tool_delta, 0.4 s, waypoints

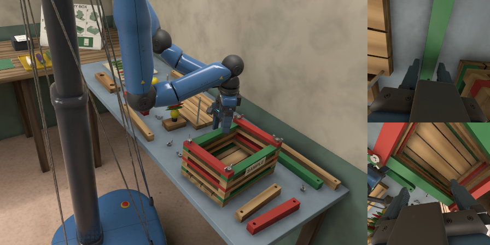R 192 641 999, 0 100 0, 2 0 -100, 94. L 212 801 1182, 0 100 0, 57 0 -82, 42. Base. Camera 843, 4 55 84, 100 -7 0

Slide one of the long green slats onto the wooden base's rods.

R500500500 L500500511500500500460 B500500500
